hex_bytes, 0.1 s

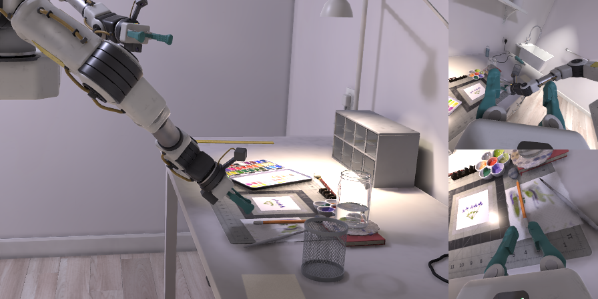R 66 456 1316, 75 64 14, 17 1 -99, 17. L -164 108 1509, 71 7 -70, -70 -9 -71, 72. Camera 505, 1 24 97, 100 -4 0

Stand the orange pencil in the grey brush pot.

7F480B88F800800800C32800800800800800800000
